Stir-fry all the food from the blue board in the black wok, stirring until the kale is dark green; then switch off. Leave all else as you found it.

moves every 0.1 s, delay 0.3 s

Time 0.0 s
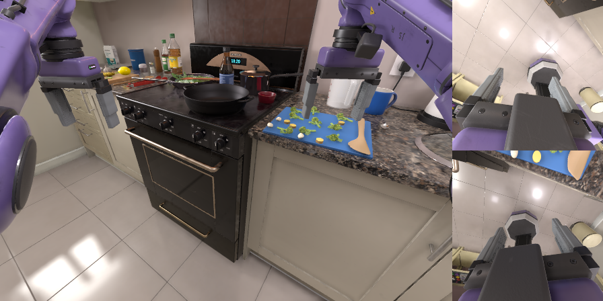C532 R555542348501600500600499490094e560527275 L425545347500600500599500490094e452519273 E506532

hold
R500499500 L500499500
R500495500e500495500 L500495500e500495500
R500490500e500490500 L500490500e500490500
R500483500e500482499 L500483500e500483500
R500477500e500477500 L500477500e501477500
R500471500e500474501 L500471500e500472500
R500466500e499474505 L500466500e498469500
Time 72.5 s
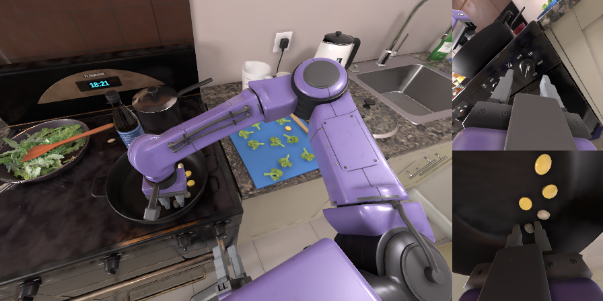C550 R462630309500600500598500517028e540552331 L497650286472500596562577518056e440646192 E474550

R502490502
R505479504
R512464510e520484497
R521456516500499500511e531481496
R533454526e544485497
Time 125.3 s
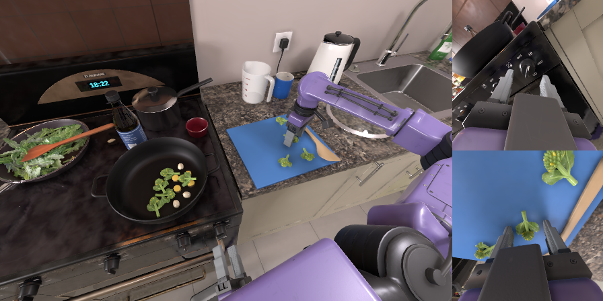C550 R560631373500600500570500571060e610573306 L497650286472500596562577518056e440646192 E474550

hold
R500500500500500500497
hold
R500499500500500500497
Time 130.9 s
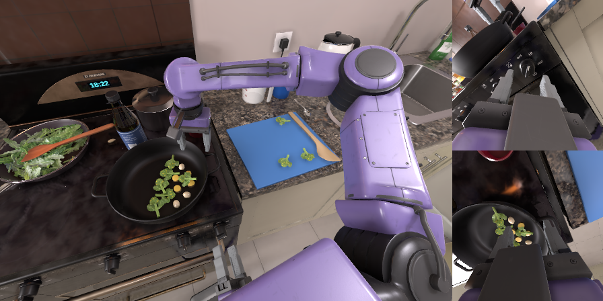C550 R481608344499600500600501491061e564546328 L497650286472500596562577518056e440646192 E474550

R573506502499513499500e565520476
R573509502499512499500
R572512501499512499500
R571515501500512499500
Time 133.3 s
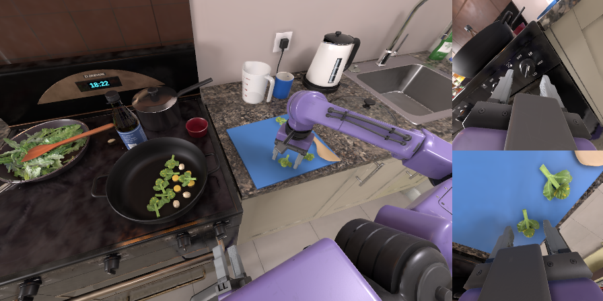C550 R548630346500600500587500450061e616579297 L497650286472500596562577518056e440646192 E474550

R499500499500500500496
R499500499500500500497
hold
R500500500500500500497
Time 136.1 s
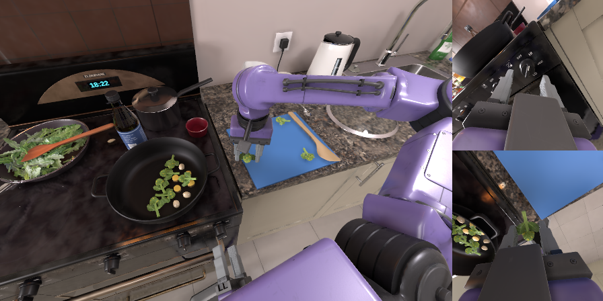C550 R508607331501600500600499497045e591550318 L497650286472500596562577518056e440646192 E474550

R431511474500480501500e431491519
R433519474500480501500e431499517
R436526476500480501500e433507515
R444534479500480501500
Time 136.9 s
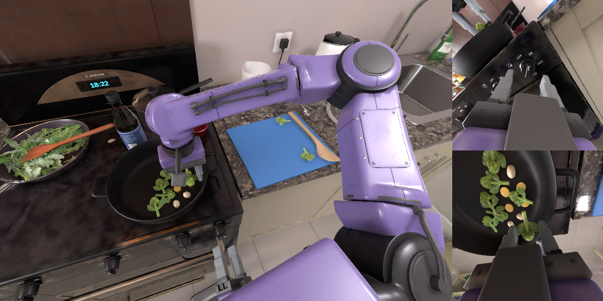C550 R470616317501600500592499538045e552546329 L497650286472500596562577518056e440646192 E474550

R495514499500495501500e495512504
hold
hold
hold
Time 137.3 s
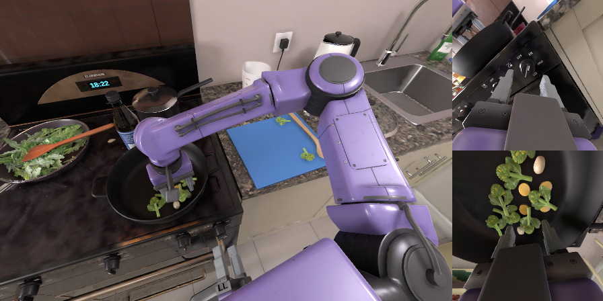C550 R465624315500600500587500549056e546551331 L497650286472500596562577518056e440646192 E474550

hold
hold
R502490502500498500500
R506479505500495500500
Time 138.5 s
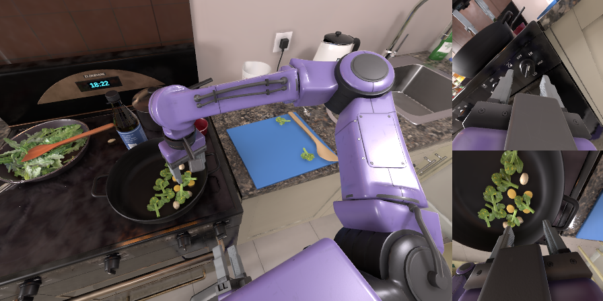C550 R477610327500600500575500566061e561550330 L497650286472500596562577518056e440646192 E474550

R557502553500483499500e546521490
R557505553500483499500e541523490
R557507553500483499500e538524489
R556509553500483499500
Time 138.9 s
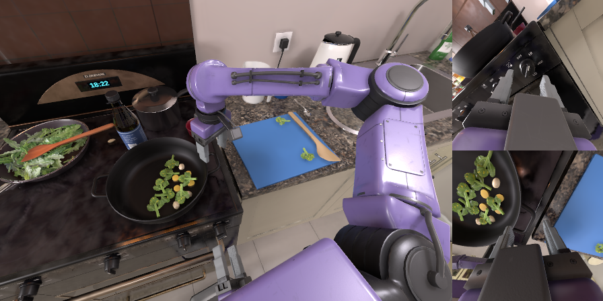C550 R493608342499600500562500578061e576555328 L497650286472500596562577518056e440646192 E474550

R556511553501483500500
R556512552501483500500
R556513552501483500500
R556515551501483499500e515515493
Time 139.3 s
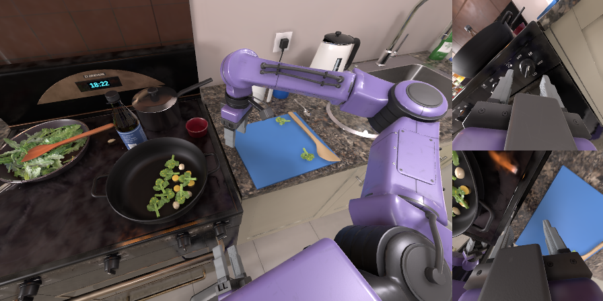C550 R510610358500600499548501588061e587561325 L497650286472500596562577518056e440646192 E474550

R555516552501483499500e511515495
R555517551500483499500e507514497
R555517552501484500500e504512499
R554518551501484500500e500512502
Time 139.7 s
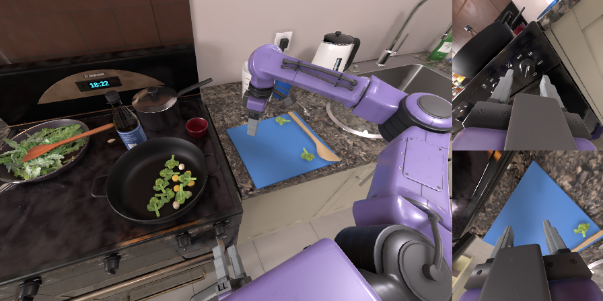C550 R526614373500600500531500595061e593566322 L497650286472500596562577518056e440646192 E474550

R551517548501484500500
R547517544501483499500
R539514536501485499500
R530511528501488499500
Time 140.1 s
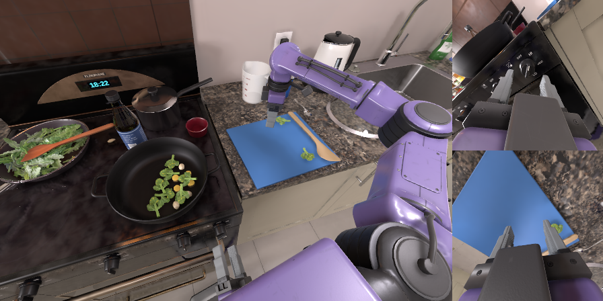C550 R542619389499600499515501599061e593570322 L497650286472500596562577518056e440646192 E474550

R519507518
R509503510501496500500
hold
hold
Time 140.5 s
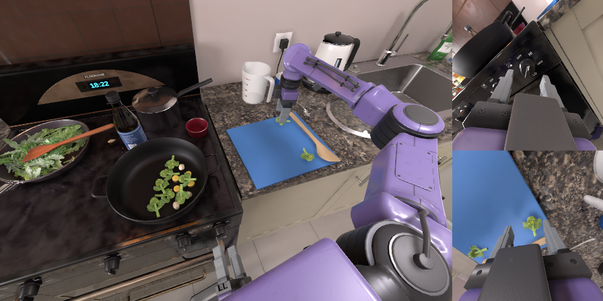C550 R553623398500600499501501600061e591571323 L497650286472500596562577518056e440646192 E474550

hold
hold
R499509500
R498518500
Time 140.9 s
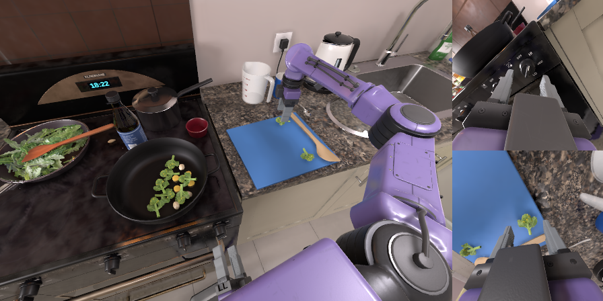C550 R554624399500600500500500600061e591571324 L497650286472500596562577518056e440646192 E474550

R498524500
R498524500
R499517500
hold
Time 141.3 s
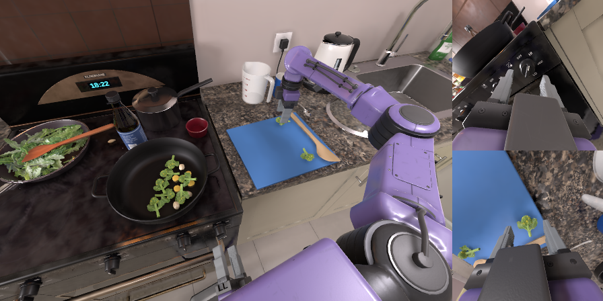C550 R553627399500600500500500600061e591572324 L497650286472500596562577518056e440646192 E474550

hold
R500501499500499500497
R500500500500499500496
R500500500
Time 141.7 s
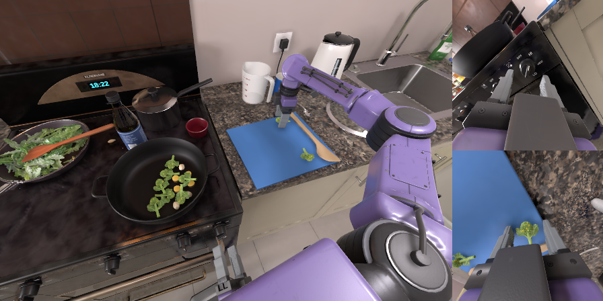C550 R553632399500600500500500600061e590573324 L497650286472500596562577518056e440646192 E474550

R500500500500500500497
hold
R500500500500500500497
hold
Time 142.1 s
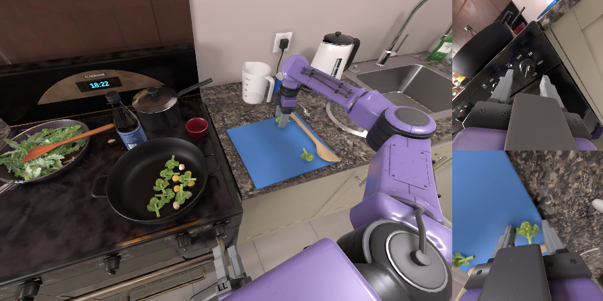C550 R553632399500600500499500600054e590573324 L497650286472500596562577518056e440646192 E474550

R500500500500500500497
hold
R499500500500500500497
hold
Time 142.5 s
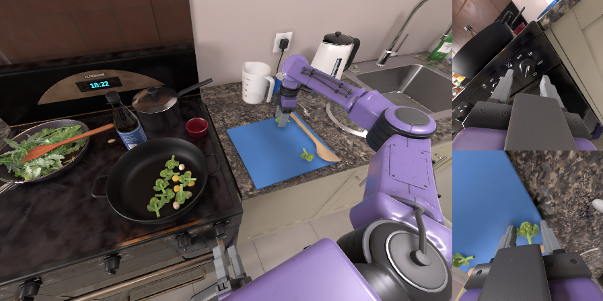C550 R553632399500600500499500600048e590573324 L497650286472500596562577518056e440646192 E474550

hold
R500500500500500500497
hold
hold
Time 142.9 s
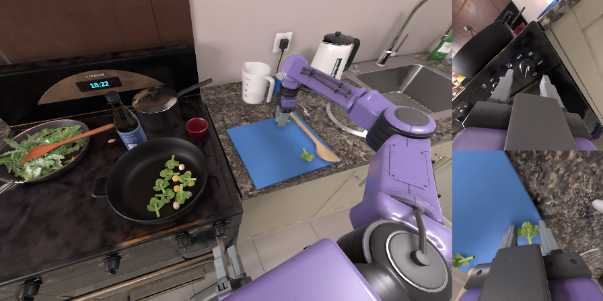C550 R553632399500600500499500600045e590573324 L497650286472500596562577518056e440646192 E474550

hold
R496490497500502500500
R491480493500504500500
R481467487500506500500
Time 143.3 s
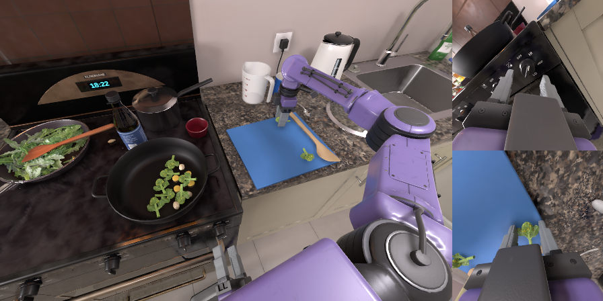C550 R553632399500600500499500600044e590573324 L497650286472500596562577518056e440646192 E474550

R473458481500508500500e501489499
R463455475500509500500
R457455471500510500500
R451459467499511500500
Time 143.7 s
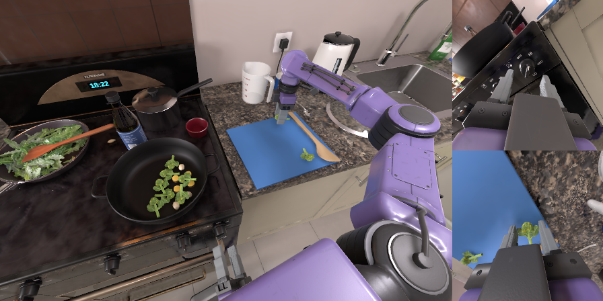C550 R549624397500600500504500600044e591571323 L497650286472500596562577518056e440646192 E474550

R447464464499511500500
R444470462499511500500
R442475460499511500500e485485506
R441479460499511500500e481486508
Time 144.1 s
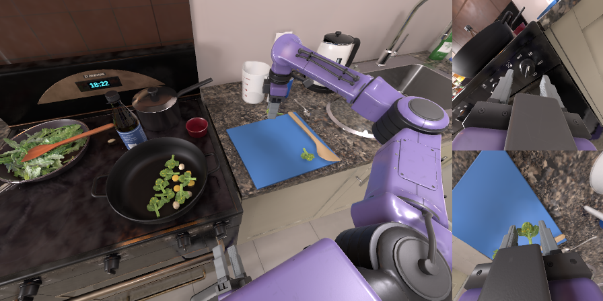C550 R536611388500600500515500599044e590566324 L497650286472500596562577518056e440646192 E474550

R440484459499511500500e479486508
R440488459500510500500e475485509
R439492458500510500500e472484509
R439495458500510500500e469484509
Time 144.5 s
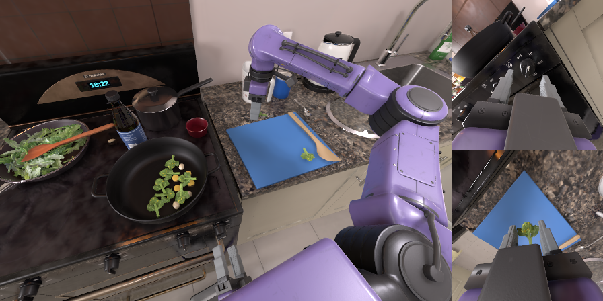C550 R518604376500600500526500597044e585561326 L497650286472500596562577518056e440646192 E474550

R439498458499511500500e466485509
R439503458499511500500e463487509
R439507459499511500500e460488508
R440511459500511501500e459490507
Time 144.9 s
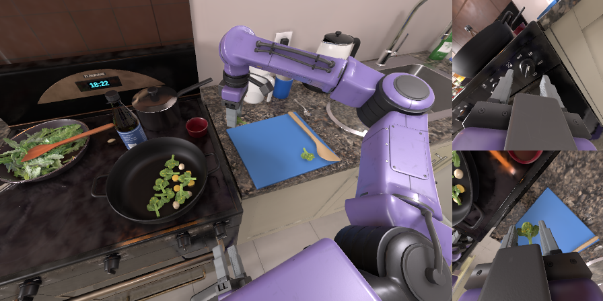C550 R500602364500600501536499593044e576556328 L497650286472500596562577518056e440646192 E474550

R441515459500511501500e457493506
R442521460500510501500e455498506
R445528462500510500500e453502505
R451535467500510500500e456506504
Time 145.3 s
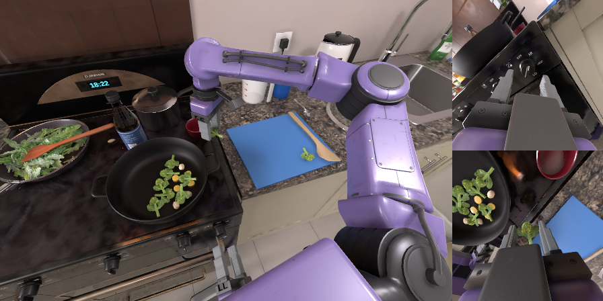C550 R482605351500600500547500588044e564553331 L497650286472500596562577518056e440646192 E474550

R459539472500510500500e462510503
R470538480500509501500
R480533487500508501511
R489523494
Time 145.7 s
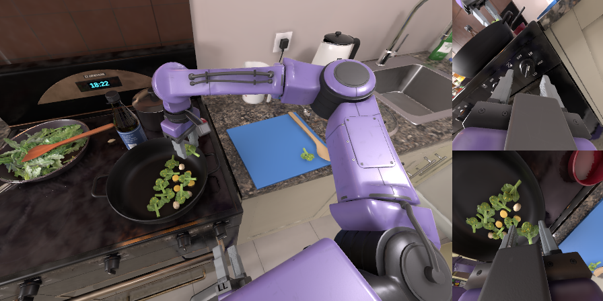C550 R467614341501600500556499583044e550554332 L497650286472500596562577518056e440646192 E474550

hold
hold
hold
R500500499
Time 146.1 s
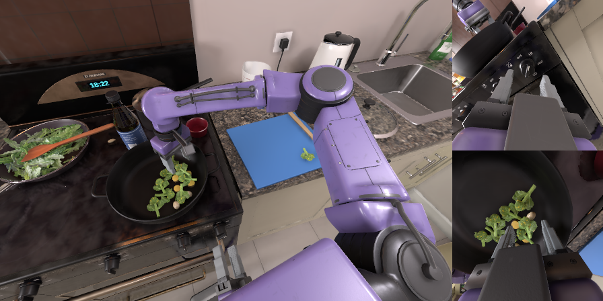C550 R462622338500600500561500579055e545557332 L497650286472500596562577518056e440646192 E474550

hold
hold
hold
R504490501500502500500
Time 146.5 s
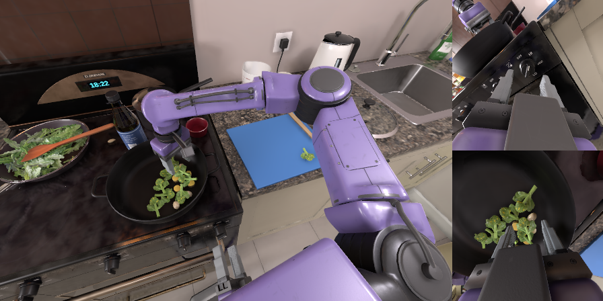C550 R462623337500600500561500579055e545557333 L497650286472500596562577518056e440646192 E474550

R509480501500504500500
R521468503500507500500e522485497
R534463504500509500506
R549466506500510500500
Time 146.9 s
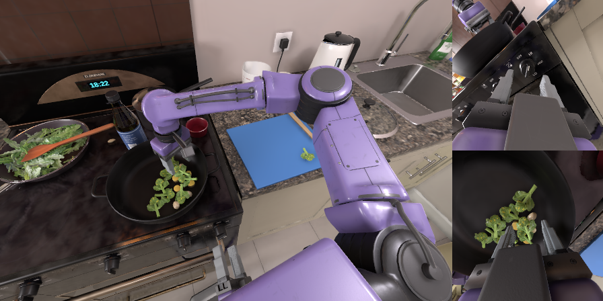C550 R463621338500600500562500578055e546555332 L497650286472500596562577518056e440646192 E474550

R560472508500511500500e558489491
R567482509499511500500e564496489
R571489509499512500500e567503486
R572496509499512499500e567508483
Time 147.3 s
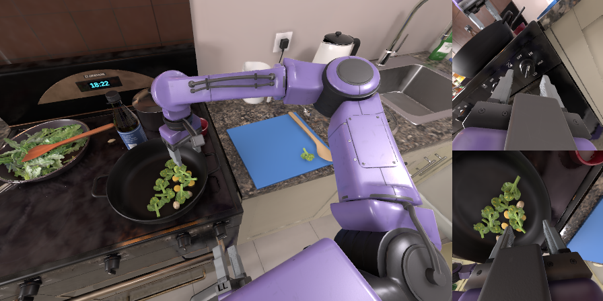C550 R474611339500600501570500572061e558551331 L497650286472500596562577518056e440646192 E474550

R573501509500512499500e566513479
R573504509500512499500e565518475
R573507509500512499500e562522472
R573510509499512499500e559526469
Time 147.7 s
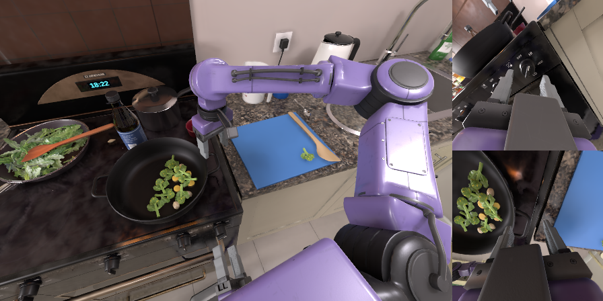C550 R495608342499600500578501563061e578552326 L497650286472500596562577518056e440646192 E474550

R573512509499511499500e555530466
R572514509499511499500
R572515508500512499500
R572516508500512499500
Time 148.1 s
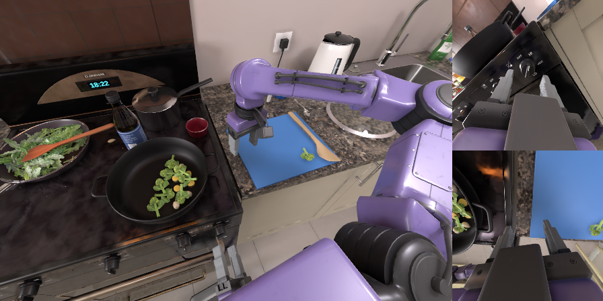C550 R517610345499600500585500553061e596559318 L497650286472500596562577518056e440646192 E474550

R572517509500512499500
R571519509500512499500
R571520509500512499500
R568520508500512499500
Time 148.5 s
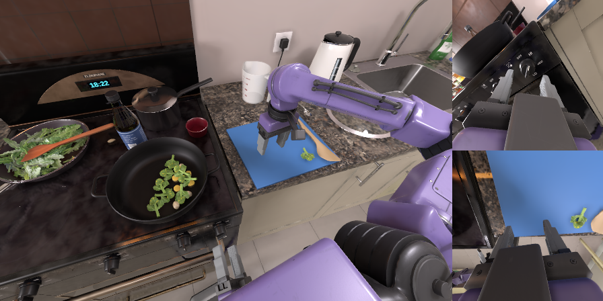C550 R538614348499600500591501542061e610570305 L497650286472500596562577518056e440646192 E474550

R563518508499511499500
R553516506499510499500
R542513505500508499500
R527509503
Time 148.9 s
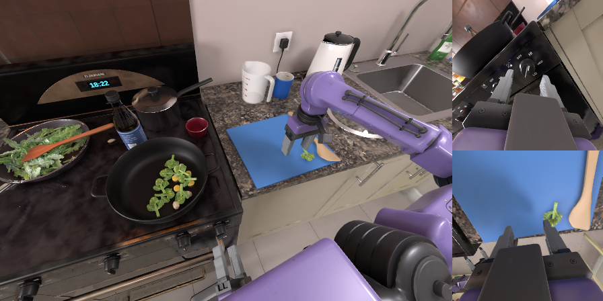C550 R558620351499600500595501531061e618580293 L497650286472500596562577518056e440646192 E474550

R514505502500503499500
hold
hold
R500500500
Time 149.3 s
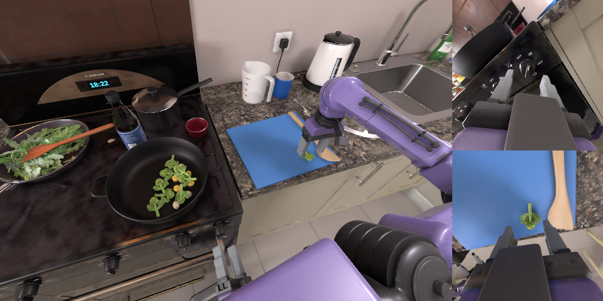C550 R569623352500600500597500524061e619584287 L497650286472500596562577518056e440646192 E474550

hold
R500501500
R500509500
R500517500500499500500
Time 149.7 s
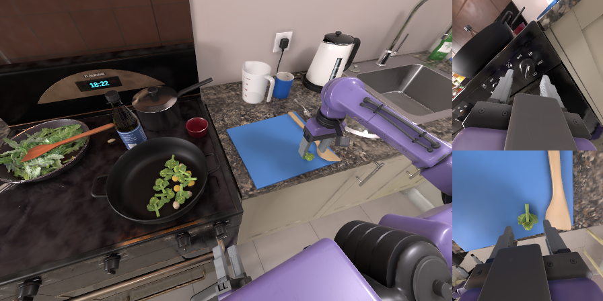C550 R569623352500600500597500524061e620584287 L497650286472500596562577518056e440646192 E474550

R500523499
R500523499
R500517499
hold
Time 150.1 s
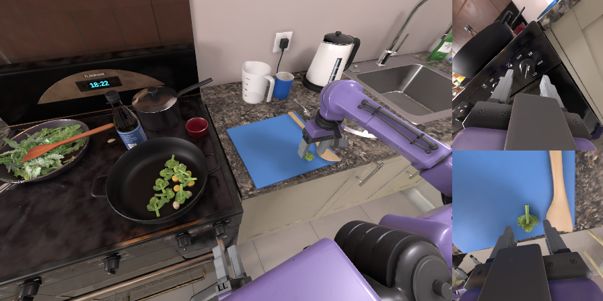C550 R569627352500600500597500524061e620585286 L497650286472500596562577518056e440646192 E474550

R500504500
R500501500500500500497
R500500500500500500496
hold
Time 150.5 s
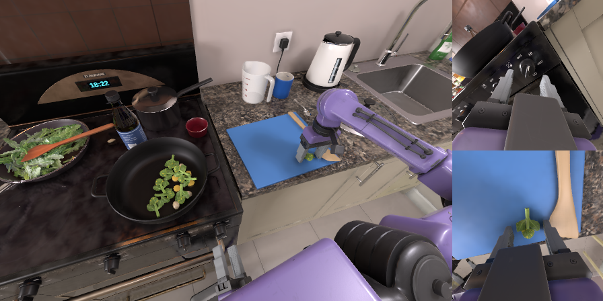C550 R569631352500600500597500525061e620586286 L497650286472500596562577518056e440646192 E474550

R500500500500500500497
hold
R500500500500500500497
hold
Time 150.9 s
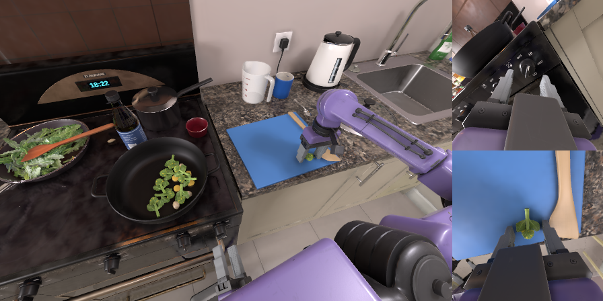C550 R569631352500600500597500525054e620586286 L497650286472500596562577518056e440646192 E474550

R500500500500500500497
hold
R500500500500500500497
hold
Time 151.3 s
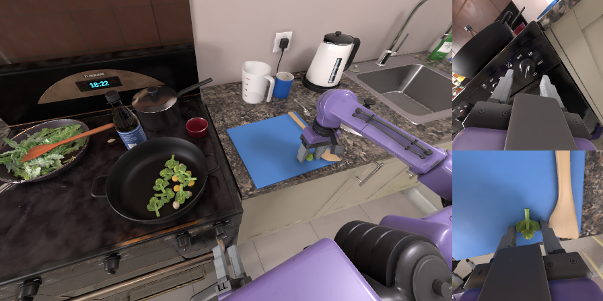C550 R569631352500600500597500525048e620586286 L497650286472500596562577518056e440646192 E474550

hold
R500499500500500500497
hold
hold
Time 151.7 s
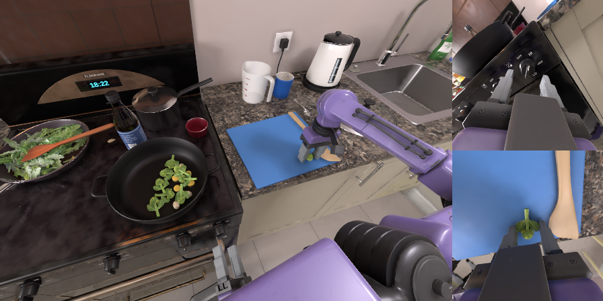C550 R569631352500600500597500525045e620586286 L497650286472500596562577518056e440646192 E474550

hold
R495491498
R488481495
R478469491
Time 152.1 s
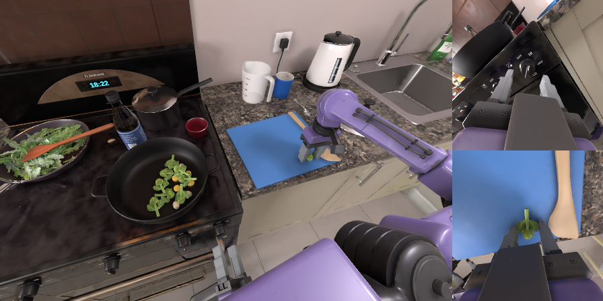C550 R569631352500600500597500525044e620586286 L497650286472500596562577518056e440646192 E474550

R467461486500499500500
R456458482
R447458478
R440463475500499500500
